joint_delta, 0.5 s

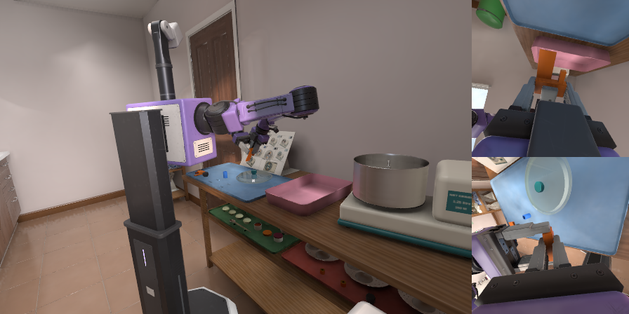R joints 121 74 52 129 92 55 51, 434 -167 221, 19 53 -83, -28 -78 -56, 15. L joints 90 16 78 86 -25 -50 125, 438 -158 220, -28 -77 -57, 94 -34 0, 57. Torso joints 802. Base. Camera -638 -767 463, 81 54 -22, 54 -84 -7

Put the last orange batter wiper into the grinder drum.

R500499500500501501499485 L511521503511511482501515 B500500500
